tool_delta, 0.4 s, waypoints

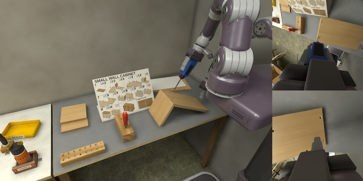R 479 771 1012, -21 97 -9, 90 23 36, 0. L 294 486 912, -42 89 -15, 83 45 34, 46. Base. Camera 1659, -1 57 82, 100 2 0

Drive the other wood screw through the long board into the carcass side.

R502501502500500501500 L504502501500500500490 B500500500
